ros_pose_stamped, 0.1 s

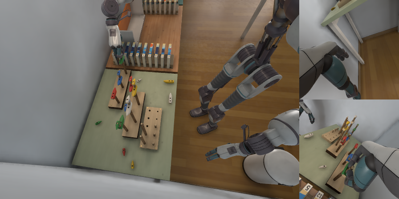R 657 -295 958, 2 7 -100, 30 95 7, 0, tips 24 42 133, 27 69 135, 9 55 79. L 249 382 652, 0 0 -100, -100 0 0, 119, tips 21 14 152, 30 -130 154, 6 -130 154. Base. Camera 618 406 1627, -6 -46 -89, -96 27 -8
right_pose: {position: {x: 0.6573, y: -0.2954, z: 0.9577}, orientation: {x: 0.150, y: 0.988, z: 0.035, w: 0.007}}
right_gripper: {position: 0.0000}
right_thumb: {thumb_x: 0.0241, thumb_y: 0.0421, thumb_z: 0.1327}
right_index: {index_x: 0.0275, index_y: 0.0695, index_z: 0.1350}
right_middle: {middle_x: 0.0090, middle_y: 0.0550, middle_z: 0.0790}
left_pose: {position: {x: 0.2493, y: 0.3823, z: 0.6523}, orientation: {x: 0.707, y: -0.707, z: 0.000, w: 0.000}}
left_gripper: {position: 0.1190}
left_thumb: {thumb_x: 0.0214, thumb_y: 0.0136, thumb_z: 0.1519}
left_index: {index_x: 0.0299, index_y: -0.1296, index_z: 0.1536}
left_middle: {middle_x: 0.0058, middle_y: -0.1302, middle_z: 0.1545}
base: {forward: 0.0000, left: 0.0000, turn_left: 0.000}

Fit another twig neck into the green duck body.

right_pose: {position: {x: 0.6571, y: -0.2953, z: 0.9539}, orientation: {x: 0.150, y: 0.988, z: 0.035, w: 0.007}}
right_thumb: {thumb_x: 0.0252, thumb_y: 0.0465, thumb_z: 0.1305}
right_index: {index_x: 0.0282, index_y: 0.0648, index_z: 0.1328}
right_middle: {middle_x: 0.0090, middle_y: 0.0550, middle_z: 0.0789}
left_thumb: {thumb_x: 0.0214, thumb_y: 0.0135, thumb_z: 0.1519}
left_index: {index_x: 0.0300, index_y: -0.1295, index_z: 0.1536}
left_middle: {middle_x: 0.0058, middle_y: -0.1301, middle_z: 0.1545}
base: {forward: -0.0001, left: 0.0001, turn_left: 0.000}
